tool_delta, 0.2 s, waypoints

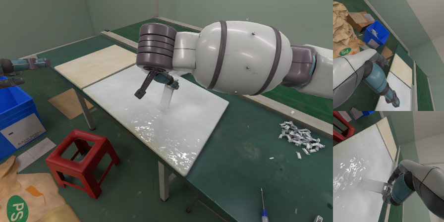R 8 350 528, 51 78 37, -61 2 79, 24, tips 21 27 153, 22 88 154, 9 56 79. L -343 226 392, 46 32 83, 86 -42 -31, 119, tips 21 13 152, 30 -130 154, 6 -130 154. Camera 1234, 0 68 73, 100 0 0

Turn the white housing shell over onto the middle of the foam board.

R494519504501480501485t500509498i501492499m500500500 L500500500500500500500
